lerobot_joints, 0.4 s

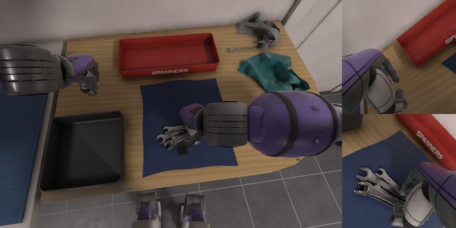R joints 73 43 -87 138 24 -87 71, 308 -57 18, -21 -7 -98, 91 35 -22, 9, tips 18 30 106, 17 66 109, 7 43 74, -10 40 66. L joints 120 67 -119 135 30 -65 90, 431 215 87, 0 0 -100, -100 -5 0, 6, tips 18 -32 107, 18 -62 108, 6 -44 74, -10 -40 66. Torso joints 390. Base. Head 0 66. Camera 158 0 496, 41 0 -91, 0 -100 0
{"right_j1.pos": 73.3, "right_j2.pos": 42.5, "right_j3.pos": -86.5, "right_j4.pos": 137.9, "right_j5.pos": 23.6, "right_j6.pos": -87.3, "right_j7.pos": 70.7, "right_grip.pos": 10, "right_thumb_x.pos": 17.6, "right_thumb_y.pos": 30.4, "right_thumb_z.pos": 106.3, "right_index_x.pos": 17.2, "right_index_y.pos": 66.1, "right_index_z.pos": 108.8, "right_middle_x.pos": 6.5, "right_middle_y.pos": 43.2, "right_middle_z.pos": 73.9, "right_ring_x.pos": -9.9, "right_ring_y.pos": 40.0, "right_ring_z.pos": 65.9, "left_j1.pos": 119.7, "left_j2.pos": 67.2, "left_j3.pos": -118.7, "left_j4.pos": 135.5, "left_j5.pos": 29.6, "left_j6.pos": -65.5, "left_j7.pos": 90.1, "left_grip.pos": 6, "left_thumb_x.pos": 17.6, "left_thumb_y.pos": -32.1, "left_thumb_z.pos": 106.6, "left_index_x.pos": 17.9, "left_index_y.pos": -62.0, "left_index_z.pos": 107.5, "left_middle_x.pos": 6.5, "left_middle_y.pos": -43.7, "left_middle_z.pos": 74.2, "left_ring_x.pos": -10.0, "left_ring_y.pos": -40.5, "left_ring_z.pos": 65.8, "t1.pos": 390.2, "forward.pos": 0.0, "left.pos": 0.0, "turn_left.pos": 0.0, "pan.pos": 0.0, "tilt.pos": 66.0}

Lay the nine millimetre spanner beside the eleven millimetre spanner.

{"right_j1.pos": 76.7, "right_j2.pos": 44.8, "right_j3.pos": -81.5, "right_j4.pos": 140.0, "right_j5.pos": 29.7, "right_j6.pos": -89.3, "right_j7.pos": 70.0, "right_grip.pos": 9, "right_thumb_x.pos": 17.6, "right_thumb_y.pos": 30.0, "right_thumb_z.pos": 106.4, "right_index_x.pos": 17.2, "right_index_y.pos": 65.1, "right_index_z.pos": 108.8, "right_middle_x.pos": 6.5, "right_middle_y.pos": 43.4, "right_middle_z.pos": 73.6, "right_ring_x.pos": -9.9, "right_ring_y.pos": 40.0, "right_ring_z.pos": 66.0, "left_j1.pos": 119.7, "left_j2.pos": 67.2, "left_j3.pos": -118.6, "left_j4.pos": 135.5, "left_j5.pos": 29.7, "left_j6.pos": -65.5, "left_j7.pos": 90.1, "left_grip.pos": 6, "left_thumb_x.pos": 17.7, "left_thumb_y.pos": -32.2, "left_thumb_z.pos": 106.6, "left_index_x.pos": 17.9, "left_index_y.pos": -61.9, "left_index_z.pos": 107.4, "left_middle_x.pos": 5.7, "left_middle_y.pos": -44.0, "left_middle_z.pos": 73.7, "left_ring_x.pos": -10.0, "left_ring_y.pos": -40.8, "left_ring_z.pos": 65.5, "t1.pos": 390.3, "forward.pos": -0.1, "left.pos": 0.0, "turn_left.pos": 0.0, "pan.pos": 0.0, "tilt.pos": 65.9}
